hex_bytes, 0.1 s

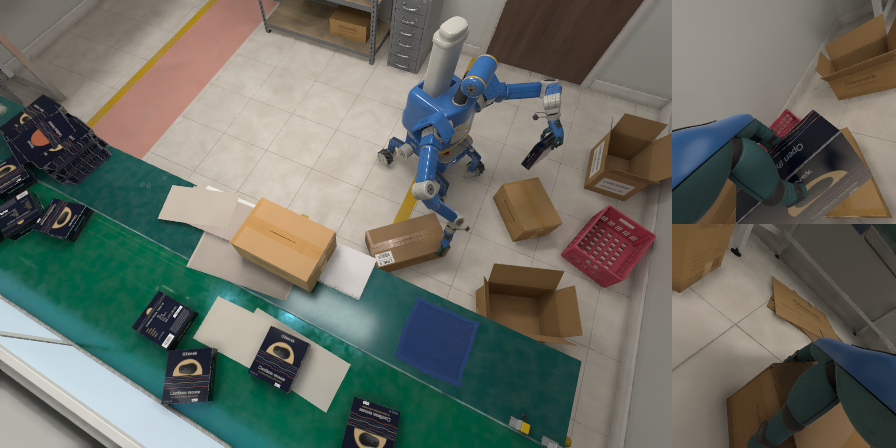R 567 2005 770, 0 100 0, -53 0 -85, 96, tips 16 -13 123, 21 103 125, 4 106 125. L 1047 1507 1160, 1 100 0, -60 0 80, 54, tips 15 -16 125, 20 -88 128, 5 -81 126. Base. Camera 2130, -4 90 42, 100 5 0

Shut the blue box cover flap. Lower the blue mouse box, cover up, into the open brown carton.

71F8308008008008000008008008007FF8127FE800800800800800800800800800998800800800800800800800800800800800800
